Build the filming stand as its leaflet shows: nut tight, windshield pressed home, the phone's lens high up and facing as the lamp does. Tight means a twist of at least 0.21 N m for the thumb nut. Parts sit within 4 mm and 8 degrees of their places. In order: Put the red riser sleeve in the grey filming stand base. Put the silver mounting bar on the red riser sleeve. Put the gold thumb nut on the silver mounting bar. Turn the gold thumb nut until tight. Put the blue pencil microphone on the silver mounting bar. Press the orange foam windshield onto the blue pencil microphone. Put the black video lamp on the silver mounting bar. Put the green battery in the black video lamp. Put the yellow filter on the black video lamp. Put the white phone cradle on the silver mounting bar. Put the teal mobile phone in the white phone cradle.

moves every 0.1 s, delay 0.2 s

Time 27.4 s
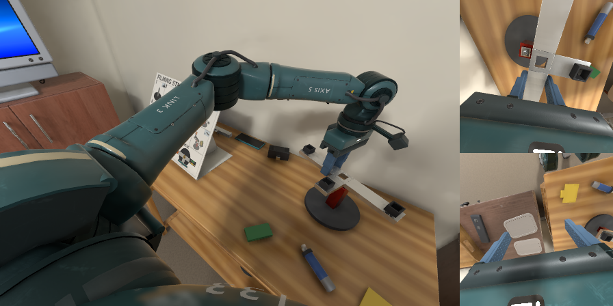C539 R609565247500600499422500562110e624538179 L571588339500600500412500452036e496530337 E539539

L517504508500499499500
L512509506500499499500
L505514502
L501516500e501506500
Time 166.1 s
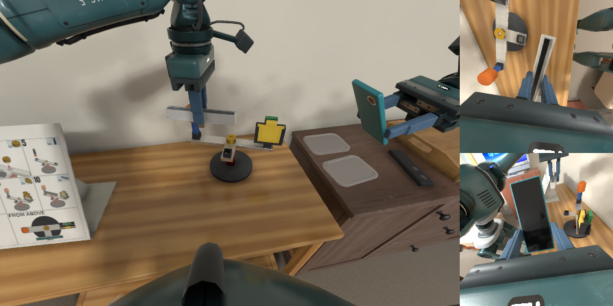C543 R567549321407530481480500598057e632542258 L486553334500600500484500401018e421514299 E494543

hold
hold
R499500500496501500500 L503505503
R498501501490503500500 L507512507
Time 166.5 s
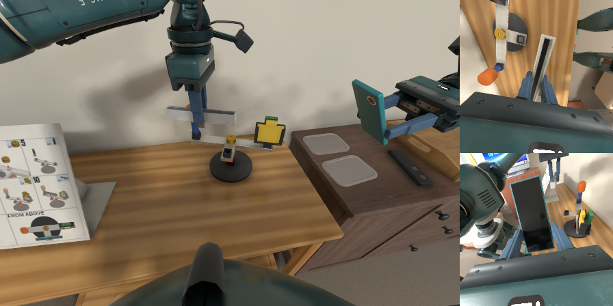C543 R567549321407530481480500598057e633542258 L486553334500600500484500401018e421514299 E494543

R496503502482506499500 L513524515
R495504502475508499500 L519534521
R494505502470509498500 L522540523501501500500
R493505502468510498500 L523542523501501500500
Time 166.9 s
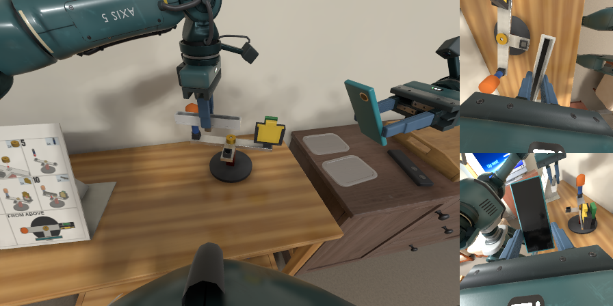C543 R566550322406527481488524596057e633542259 L491563340500600500484500401018e427519302 E494543

R493505502468510498500 L518539519
R493505503468511498500 L512533513
R493505503468511498500 L506522507
R493505503468510498500 L502513502
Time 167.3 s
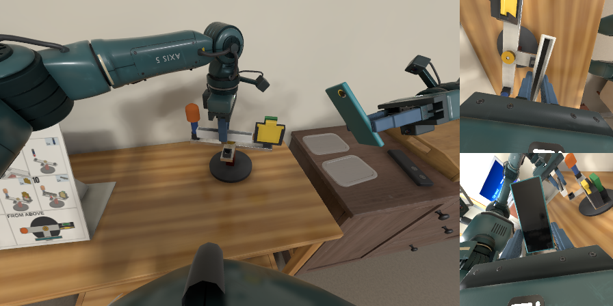C543 R563552323404522484502566575057e633543258 L498579348500600500484500401018e436527306 E494543

R494505503468510499500 L500505500
R493505503469510499500
R494505503470510498500
R494505502472509498500
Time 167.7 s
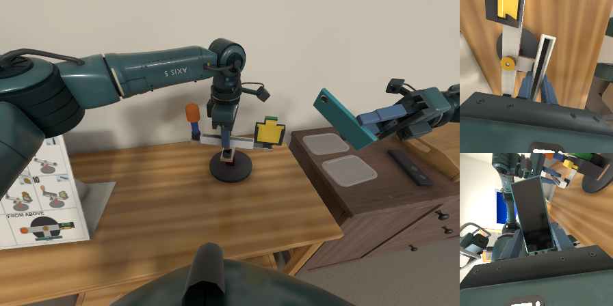C543 R560554324402518489513593536057e633543258 L499582348500600501484501401018e437529306 E494543

R496504502478507499500
R497502501486504499500 L500500500
R499500501494502499500
R500499500498501500500
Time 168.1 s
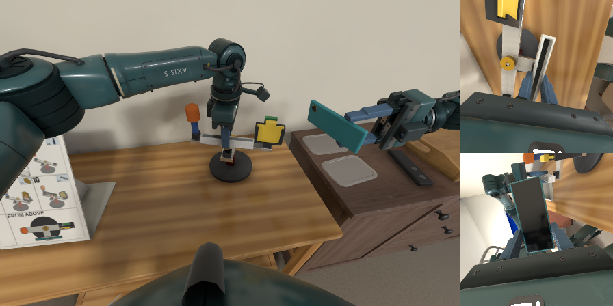C543 R558556325402517493517599503057e633543257 L499582348500600500484500401018e437529306 E494543

R500500500
hold
hold
hold
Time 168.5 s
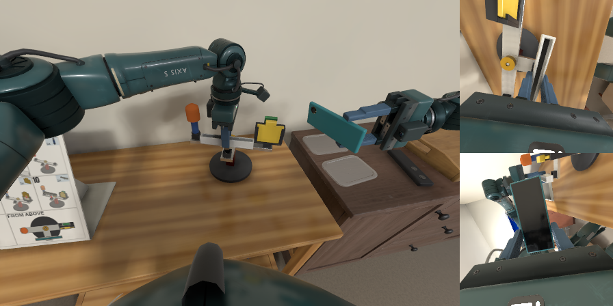C543 R558556325402517493517599500057e633543257 L499582348500600500484500401018e437529306 E494543

L500502500
L500505500500501499500
L500508500
L500509499
L501508499
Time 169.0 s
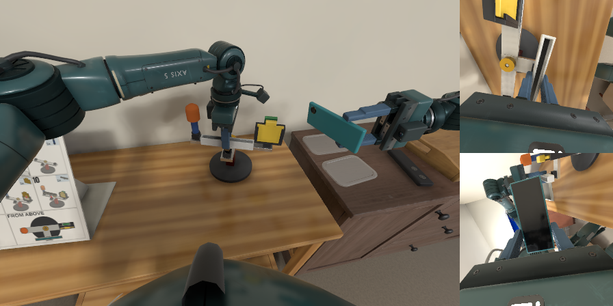C543 R558556325402517493517599501057e633543257 L499584348501600500483501401018e436530306 E494543

L501505500
L500503500
hold
hold
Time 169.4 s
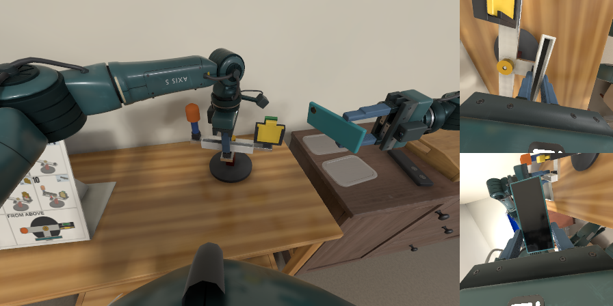C543 R558556325402517493517599501057e633543257 L499587348501600500483501401018e436531306 E494543

hold
L500501500
L500503500
L500505500
L500505500
L500503500
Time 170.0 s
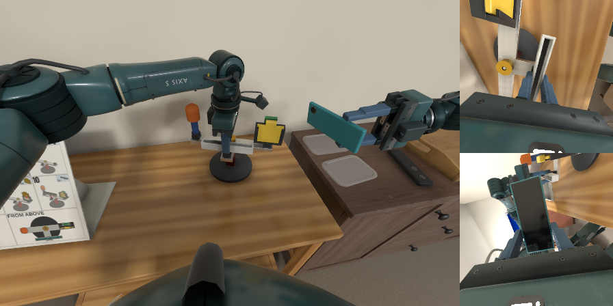C543 R558556325402517493517599501057e633543257 L499588348501600500483501401018e436532306 E494543

hold
hold
L500501500500500500515
L500501500500500500514
hold
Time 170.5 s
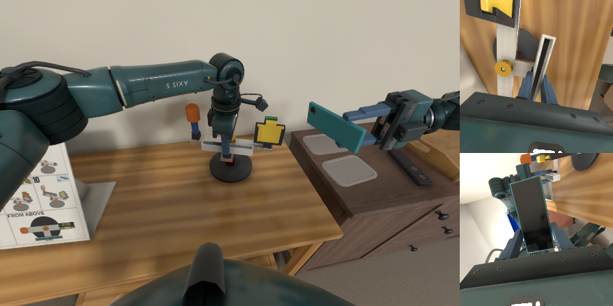C543 R558556325402517493517599501057e633543257 L499589348501600500483501401018e436533306 E494543

hold
L500500500
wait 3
L500499500
L500498500
L500490500
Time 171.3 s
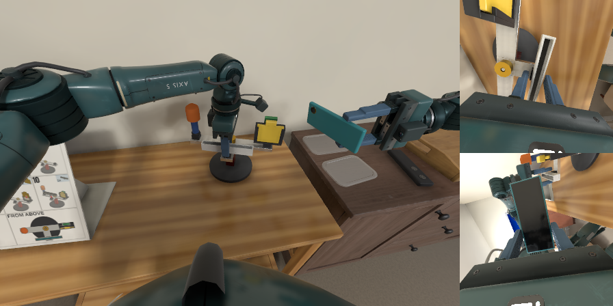C543 R558556325402517493517599501057e633543257 L499589348501600500483501401032e436533306 E494543

L500479499
L503469496501505499500
L509462492502513498500
L514460486502521497500
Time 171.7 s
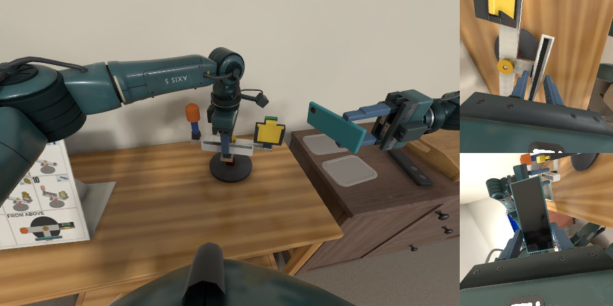C543 R558556325402517493517599501057e633543257 L499583348501600501482501402032e436529306 E494543

L520460481502529496500
L523461478503533495500
L524461477503535495500
R495500499 L523462477503534495500
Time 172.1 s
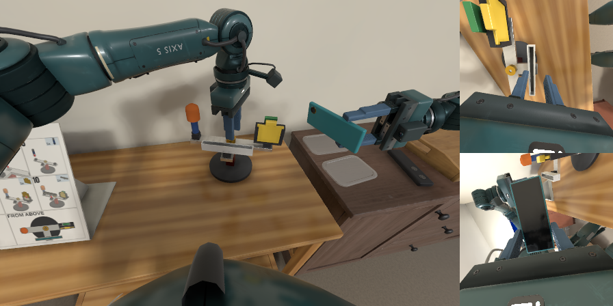C543 R558556325402517493517599501057e633543257 L506566342507600503450506414032e437522304 E494543

R487500499 L522463478503533495500
R473501498 L519469481502528496500
R456503496 L513479487501519497500
R444504494 L507489493501510498500
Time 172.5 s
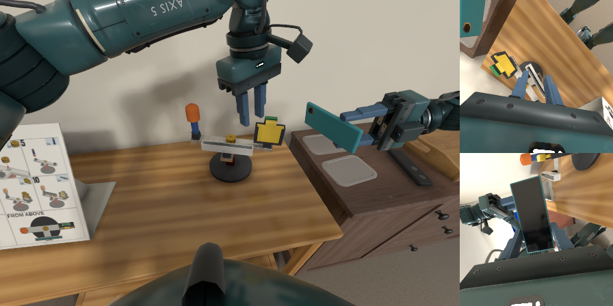C543 R554556325402517493517598501057e633543258 L516550332515599503416514448032e441516303 E494543

R441504494501500500500e493503525 L502495498500504499500
R449503495 L500499500500501500500
R465501497
R481501498
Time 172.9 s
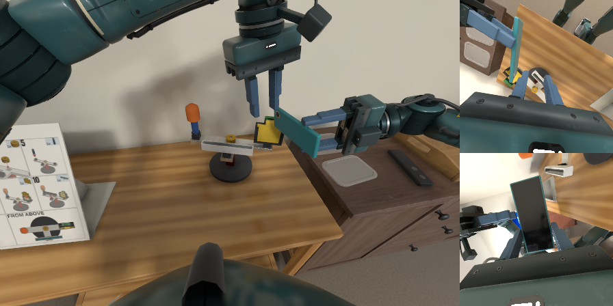C543 R534558323402518493518598501057e631545265 L518546329518598502410517460032e442516303 E494543

R492500499
L500500500
hold
hold
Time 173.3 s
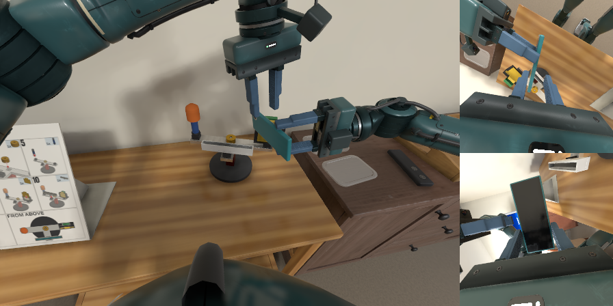C543 R524559322402518493518598501057e629546270 L518546329517598502410516460032e442516303 E494543

L501504501
L503509502500500499500
L505516502
L506521503500500499491
L506522502
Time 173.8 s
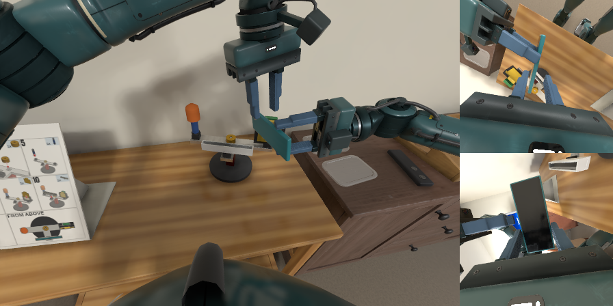C543 R524559322402518493518598501057e629546270 L519548330518598502410517460032e442517303 E494543

L504519501
L503513500
L502507500
L501503499
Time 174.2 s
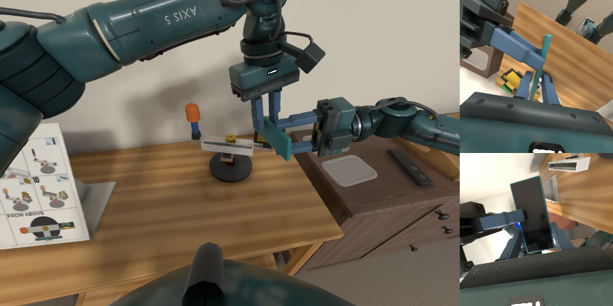C543 R524559322402518493518598501057e629545270 L521557331518598502410518460023e442522305 E494543

hold
hold
L500499501500500500477
hold
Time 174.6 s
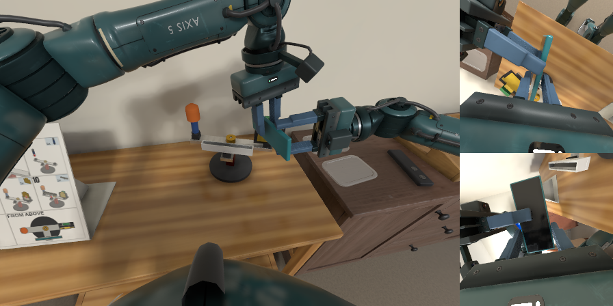C543 R524558322402518493518598501057e629545270 L521558330519598502410518460023e442522305 E494543

L500500500
hold
hold
hold
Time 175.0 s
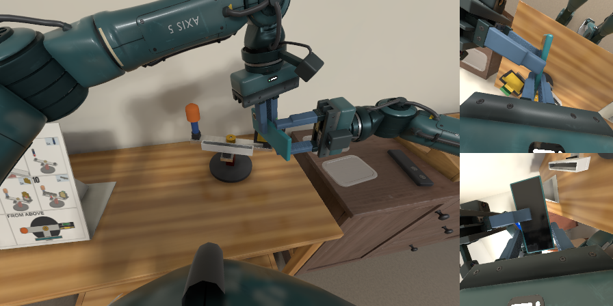C543 R524559322402518493518598501057e629546270 L521558331519598502410518460009e442522305 E494543

R500499500500500500520
hold
hold
hold
hold
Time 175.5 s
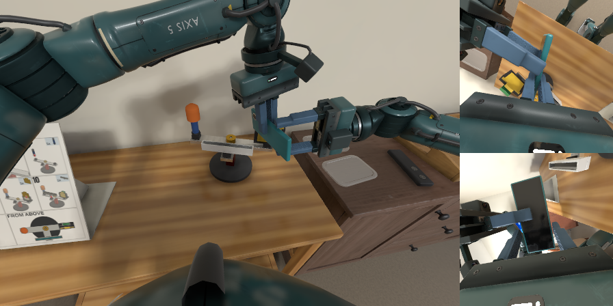C543 R524558322402518493518598501067e629545270 L521558330519598502410518460009e442522305 E494543

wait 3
R502500500
R506500500
R514498501 L497500502500496500500
R523496502 L491503506499490501500
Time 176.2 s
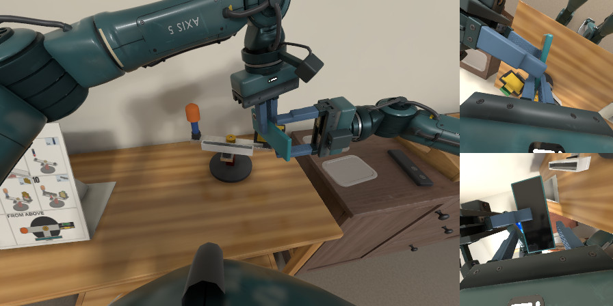C543 R524558322402518493518598501077e629545270 L521558330519598502410518460009e443522305 E494543

R524495502 L484506512498482503500
R519497501 L477509518497474505500e491495498
R511498501 L472510521497468506500
L470510522497466506500
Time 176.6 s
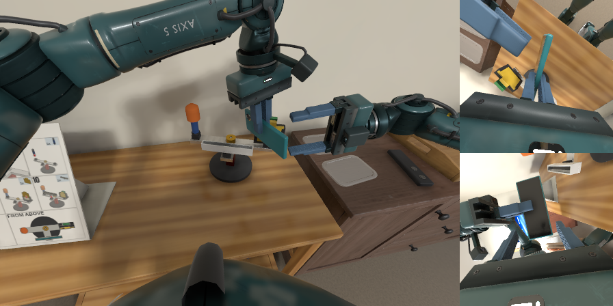C543 R533557322402518493518598501077e631544264 L517560334515599503419514443009e440521305 E494543

L471511521496466505500
L471511521496467505500
L474513518497471505500
L480516514498477505500
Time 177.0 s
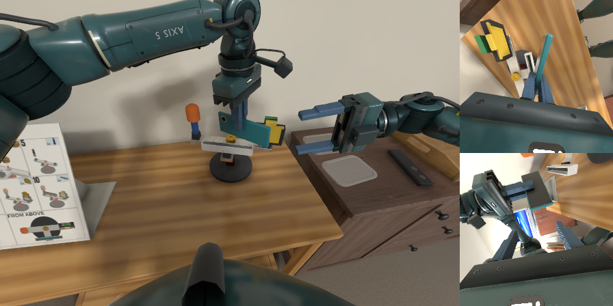C543 R535556323402518493518598501077e631544264 L505565343506600502455505411009e437521304 E494543

L488517509499485503500
L495514504
L498508501500498500500
L500503499
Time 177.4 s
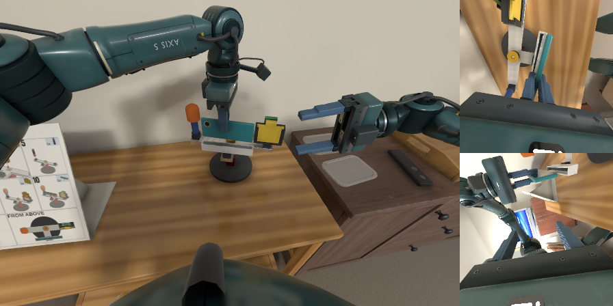C543 R535556323402518493518598501077e631544264 L497571349500600500483500401009e436524305 E494543

hold
hold
hold
L501502500500501500500
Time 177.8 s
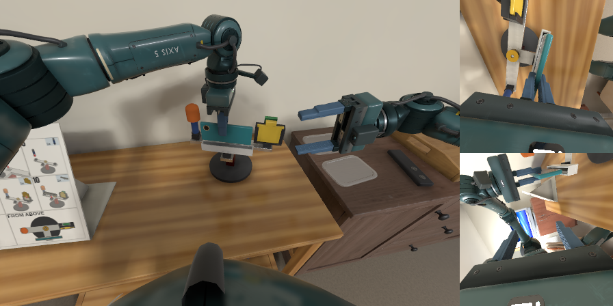C543 R535556323402518493518598501077e631544264 L497573349500600500484500401009e436525305 E494543

L502504500500501499500
L502507500
L501509500
L500508500
L500505500
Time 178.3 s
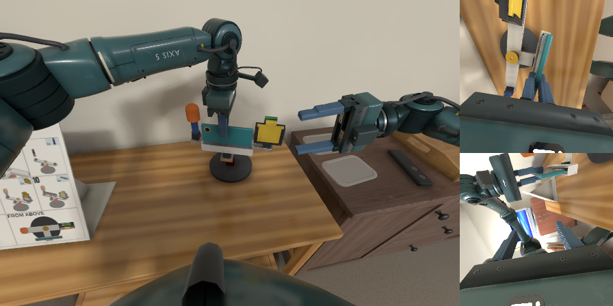C543 R535556323402518493518598501077e631544264 L497575349501600500483500401009e436526305 E494543

hold
L500501499
hold
hold
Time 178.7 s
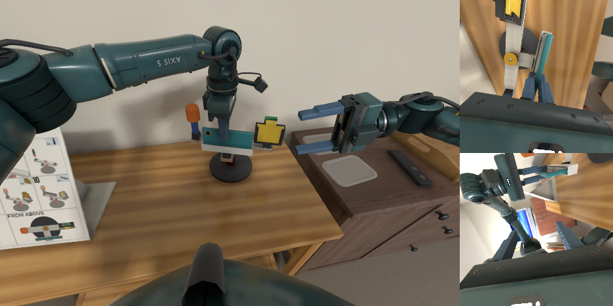C543 R535556323402518493518598501077e631544264 L498577349501600500483501401009e435527305 E494543

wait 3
L499499500
hold
L500499500
hold
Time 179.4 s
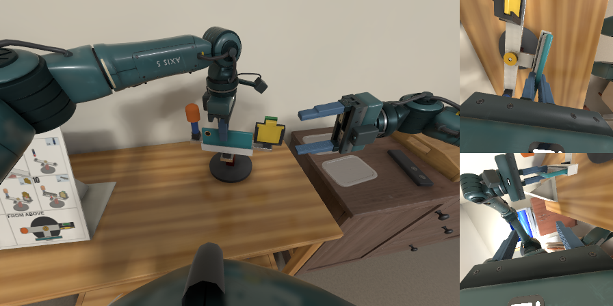C543 R535556323402518493518598501077e631544264 L497577349501600500483500401009e435527305 E494543

hold
L500502500
L500505500
L500507500
L500507500
hold
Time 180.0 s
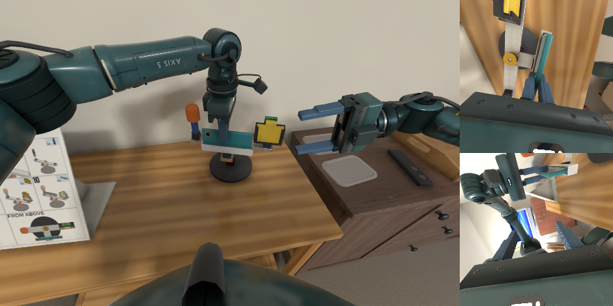C543 R535556323402518493518598501077e631544264 L497578349501600500483500401009e435527305 E494543

hold
hold
L500501500500500500514
hold
hold
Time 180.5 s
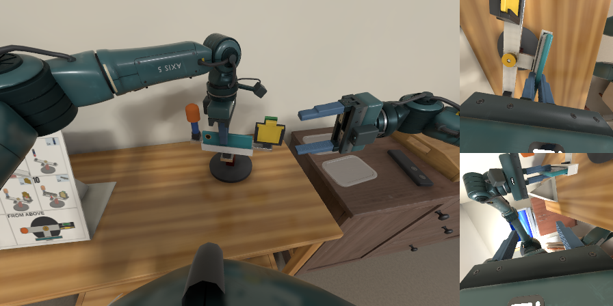C543 R535556323402518493518598501077e631544264 L497580349501600500483501401009e435528306 E494543

hold
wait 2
L500499500
L500498500
L500492500
